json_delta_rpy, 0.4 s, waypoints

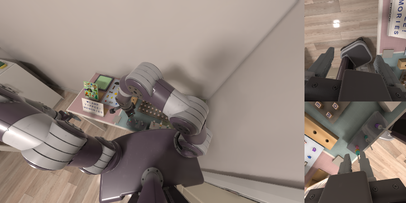R 315 99 167, 1 1 -100, -91 -42 -1, 22. L 262 445 235, 0 1 -100, 74 -68 0, 94. Base. Camera 6 -7 860, 49 -8 -87, -15 -99 0

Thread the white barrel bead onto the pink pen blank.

{"right": {"position": {"x": 85.7, "y": -126.6, "z": 23.0}, "rotation": {"roll": -0.5, "pitch": 0.1, "yaw": 0.0}, "grip": 0.18}, "left": {"position": {"x": 0.3, "y": -0.2, "z": 0.1}}, "base": {"forward": 0.1, "left": -0.1, "turn_left": 0.0}}
